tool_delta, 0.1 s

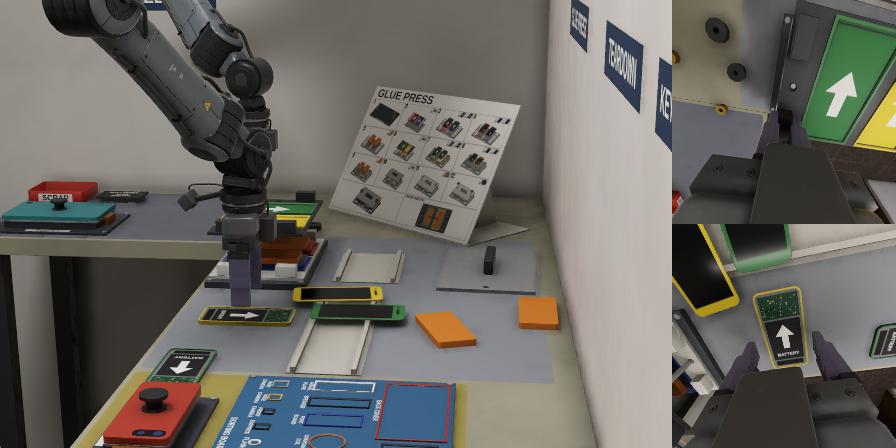R -139 510 1591, 0 100 0, -11 0 -99, 77. L -156 452 1982, 0 100 -1, -12 -1 -99, 18. Base. Camera 556, 0 25 97, 100 1 0

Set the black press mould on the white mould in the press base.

R500500500 L501500503499501500482 B500500500
